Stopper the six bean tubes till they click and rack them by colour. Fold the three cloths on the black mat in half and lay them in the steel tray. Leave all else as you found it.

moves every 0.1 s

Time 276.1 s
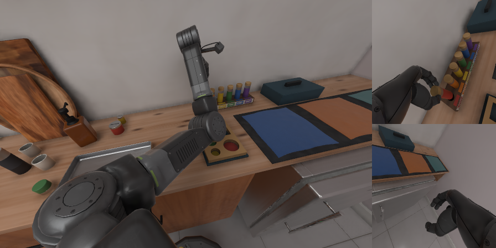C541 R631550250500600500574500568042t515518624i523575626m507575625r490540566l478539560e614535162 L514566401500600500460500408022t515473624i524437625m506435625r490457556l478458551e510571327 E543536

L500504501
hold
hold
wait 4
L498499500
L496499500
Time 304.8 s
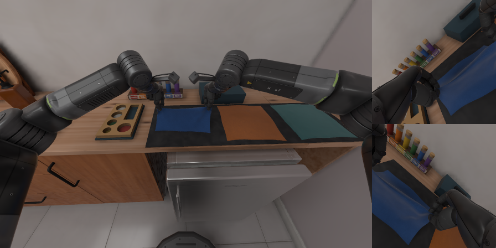C543 R524580365500600500487500599000t517538623i522552624m507548626r490543556l478542551e594535297 L471579363499600500494500400000t519460622i523447624m505458623r490457556l478458551e405554298 E500536

R500481499 L501482499
R500481499 L500482499e503489501
R500481499 L500481499e502488500
R500481499 L499481499
R500481498 L500481499
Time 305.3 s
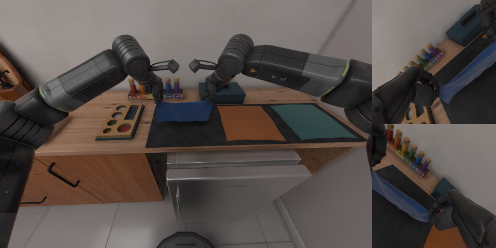C543 R524571365500600500487500599000t517538623i522552624m507548626r490543556l478542551e594531297 L471571363499600500494500400000t519460622i523447624m505458623r490457556l478458551e406549298 E500536

R500481499 L500481499
R500481499 L500481499
R500481499 L500481499
R500481499 L500481498
R500483499 L500483498
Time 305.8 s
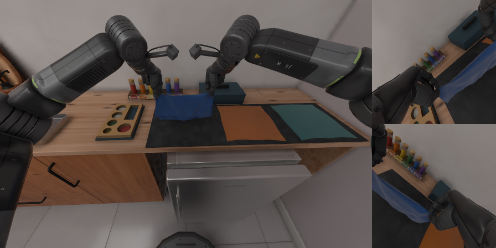C543 R524563365500600500487500599000t517538623i522552624m507548626r490543556l478542551e592528296 L471563363499600500494500400000t519460622i523447624m505458623r490457556l478458551e408545299 E500536

R500486499 L500485499
R500489499 L500489499
R500492499 L500492499
hold
hold
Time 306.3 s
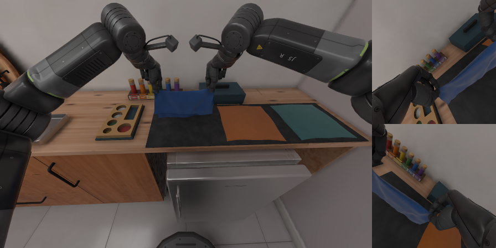C543 R524559365500600500487500599000t517538623i522552624m507548626r490543556l478542551e591526296 L471559363499600500494500400000t519460622i523447624m505458623r490457556l478458551e409542299 E500536

hold
hold
hold
hold
hold
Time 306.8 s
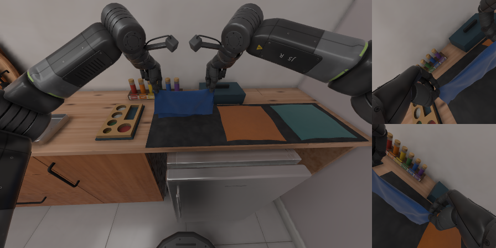C543 R524559365500600500487500599000t517538623i522552624m507548626r490543556l478542551e591526296 L471559363499600500494500400000t519460622i523447624m505458623r490457556l478458551e409542299 E500536

hold
hold
hold
hold
hold
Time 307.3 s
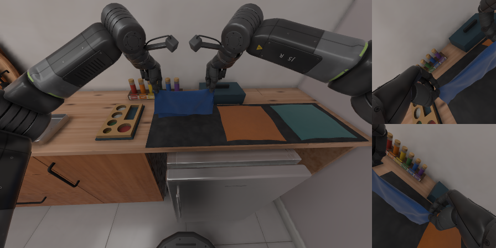C543 R524559365500600500487500599000t517538623i522552624m507548626r490543556l478542551e591526296 L471559363499600500494500400000t519460622i523447624m505458623r490457556l478458551e409542299 E500536

hold
hold
hold
hold
hold
hold
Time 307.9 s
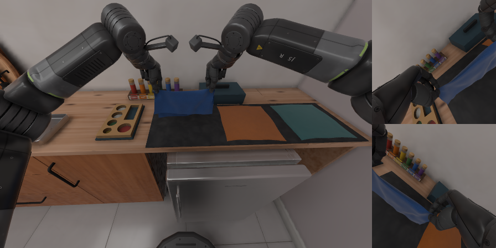C543 R524559365500600500487500599000t517538623i522552624m507548626r490543556l478542551e591526296 L471559363499600500494500400000t519460622i523447624m505458623r490457556l478458551e409542299 E500536

R500497501 L500497501
R500496504 L500496504
R500495507 L500495508
R500495510 L500495510
R500494511 L500495511
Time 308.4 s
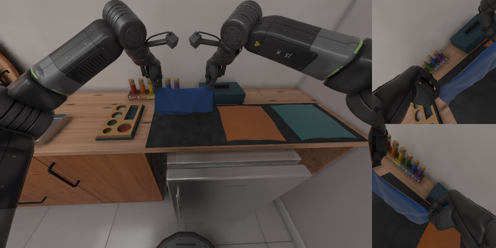C543 R524557369501600500487500599000t517538623i522552624m507548626r490543556l478542551e589526297 L471557366499600500494500400000t519460622i523447624m505458623r490457556l478458551e410542300 E500536

R500494511 L500494510
R500494510 L500494510
R500494510 L500494510
R500494510 L500494510
R500494509 L500494509
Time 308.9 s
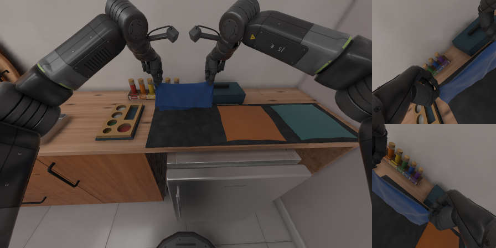C543 R524555374500600500487500599000t517538623i522552624m507548626r490543556l478542551e585525298 L471555372499600500494500400000t519460622i523447624m505458623r490457556l478458551e414540301 E500536

R500495507 L500495507
R500496505 L500496505
hold
hold
L500499499
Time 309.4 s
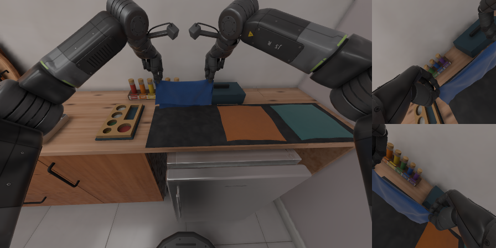C543 R524554376500600500487500599000t517538623i522552624m507548626r490543556l478542551e583525299 L471554374499600500494500400000t519460622i523447624m505458623r490457556l478458551e416539302 E500536

hold
hold
hold
B500501500
B500505500
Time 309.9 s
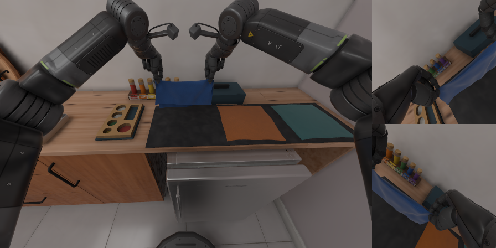C543 R524554376500600500487500599000t517538623i522552624m507548626r490543556l478542551e583525299 L471554374499600500494500400000t519460622i523447624m505458623r490457556l478458551e416539302 E500536

B500511500
B500517500
B500522500
B500528500
B500534500
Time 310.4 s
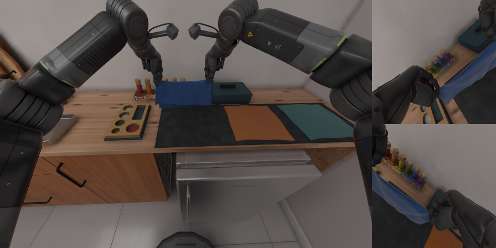C543 R524554376500600500487500599000t517538623i522552624m507548626r490543556l478542551e584525299 L471554374499600500494500400000t519460622i523447624m505458623r490457556l478458551e417539302 E500536

B500539500
B499544500
B499548500
B500553500
B500556500
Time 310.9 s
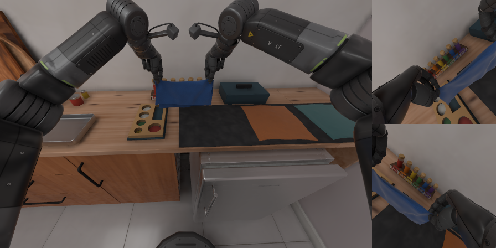C543 R524554376500600500487500599000t517538623i522552624m507548626r490543556l478542551e586525299 L471554374499600500494500400000t519460622i523447624m505458623r490457556l478458551e419539302 E500536

B500559500
B500562500
B500565500
B499567500
B499571500
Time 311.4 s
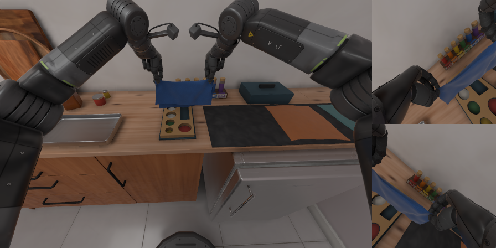C543 R524554376500600500487500599000t517538623i522552624m507548626r490543556l478542551e587525299 L471554374499600500494500400000t519460622i523447624m505458623r490457556l478458551e419539302 E500536

B500571500
B500570500
B499571500
B499572500
B500570500
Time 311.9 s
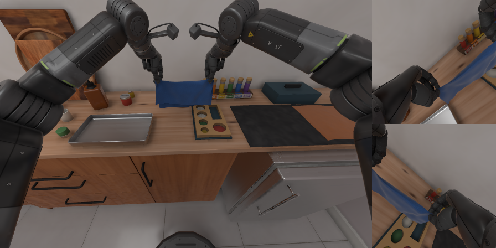C543 R524554376500600500487500599000t517538623i522552624m507548626r490543556l478542551e587525299 L471554374499600500494500400000t519460622i523447624m505458623r490457556l478458551e420539302 E500536

B500569501
B500567500
B500565500
B499562500
B499560500
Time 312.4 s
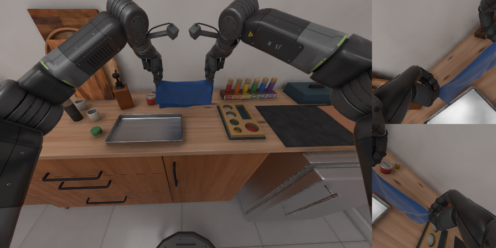C543 R524554376501600500487500599000t517538623i522552624m507548626r490543556l478542551e587525299 L471554374499600500494500400000t519460622i523447624m505458623r490457556l478458551e420539302 E500536

B500556500
B500552500
B500548500
B500544500
B500538500
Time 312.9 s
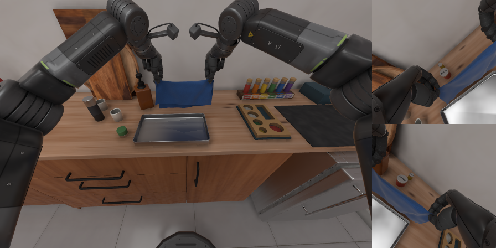C543 R524554376501600500487500599000t517538623i522552624m507548626r490543556l478542551e586525299 L471554374499600500494500400000t519460622i523447624m505458623r490457556l478458551e419539302 E500536

B500534500
B500528500
R502499499 B499522500
B499516500
B500511500
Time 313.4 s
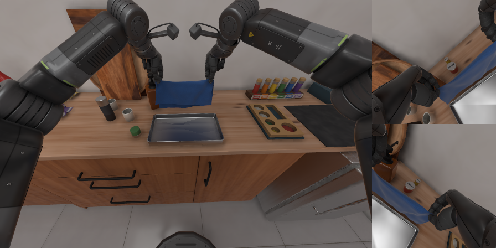C543 R525554376501600500487500599000t517538623i522552624m507548626r490543556l478542551e585525299 L471554374499600500494500400000t519460622i523447624m505458623r490457556l478458551e418539302 E500536

hold
hold
hold
hold
hold
